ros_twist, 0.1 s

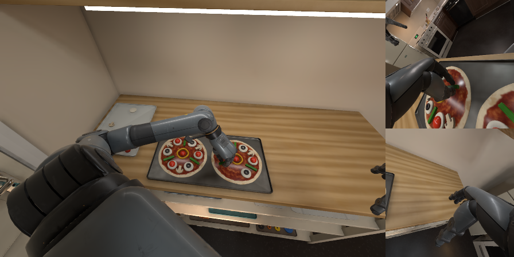R 488 -224 1094, 0 0 -100, 99 -12 0, 96, tips 17 -13 122, 29 106 123, 6 107 125, -18 107 121. L 435 139 904, 14 -9 -99, 14 99 -7, 0, tips 16 -34 123, 24 -56 125, 6 -44 66, -13 -41 59. Base. Head 38 48. Camera 112 49 1452, 53 41 -74, 62 -79 0

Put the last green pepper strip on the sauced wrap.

right_twist: {linear: {x: 0.000, y: 0.000, z: 0.000}, angular: {x: 0.00, y: 0.00, z: 0.00}}
right_gripper: {position: 0.096}
right_thumb: {thumb_x: 0.000, thumb_y: 0.000, thumb_z: 0.000}
right_index: {index_x: 0.000, index_y: 0.000, index_z: 0.000}
right_middle: {middle_x: 0.000, middle_y: 0.000, middle_z: 0.000}
right_ring: {ring_x: 0.000, ring_y: 0.000, ring_z: 0.000}
left_twist: {linear: {x: 0.002, y: 0.012, z: -0.073}, angular: {x: 0.00, y: 0.00, z: 0.00}}
left_gripper: {position: 0.000}
left_thumb: {thumb_x: 0.000, thumb_y: 0.000, thumb_z: 0.000}
left_index: {index_x: 0.000, index_y: 0.000, index_z: 0.000}
left_middle: {middle_x: 0.000, middle_y: 0.000, middle_z: 0.000}
left_ring: {ring_x: 0.000, ring_y: 0.000, ring_z: 0.000}
cmd_vel: {linear: {x: 0.000, y: 0.000}, angular: {z: 0.00}}
head: {pan: 0.00, tilt: 0.00}
